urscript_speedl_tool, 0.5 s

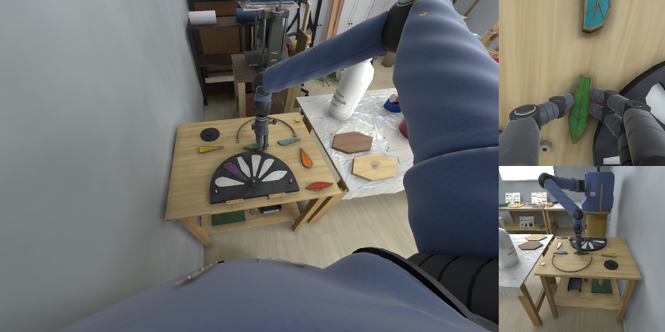R 59 701 666, 0 100 -1, 26 -1 -97, 27, tips 0 -25 176, 15 24 178, -15 24 178. Base. Head -4 54. Camera 723, 0 81 59, 100 0 0

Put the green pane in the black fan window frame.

speedl(in_tool([-0.021, 0.018, -0.092, 0.00, 0.00, -0.30]), a=5)
rq_move(235)
set_thumb([0.000, 0.003, 0.000])
set_index([0.000, 0.000, 0.000])
set_middle([0.000, 0.000, 0.000])
set_base([0.000, 0.000, 0.000])
set_head([0.00, 0.00])
